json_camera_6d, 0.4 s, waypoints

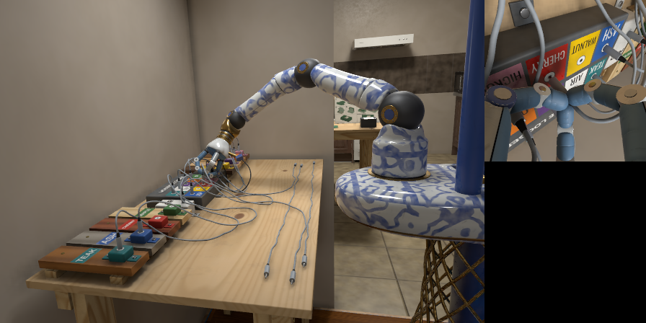R -140 49 1213, -46 83 -31, -57 -55 -61, 1, tips 0 -6 129, 9 5 133, -9 5 132. Base. Camera 395, -6 -97 -23
{"arm": {"position": [-0.140, 0.049, 1.213], "rotation": [0.678, 0.108, -0.727, -0.570, -0.548, -0.613], "gripper": 0.001, "thumb": [0.000, -0.006, 0.129], "index": [0.009, 0.005, 0.133], "middle": [-0.009, 0.005, 0.132]}, "base": [0.000, 0.000, 0.000]}

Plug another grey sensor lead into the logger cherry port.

{"arm": {"position": [-0.140, 0.066, 1.217], "rotation": [0.678, 0.107, -0.727, -0.571, -0.546, -0.613], "gripper": 0.000, "thumb": [0.000, 0.001, 0.125], "index": [-0.007, -0.004, 0.119], "middle": [0.007, -0.004, 0.118]}, "base": [0.000, 0.000, 0.000]}
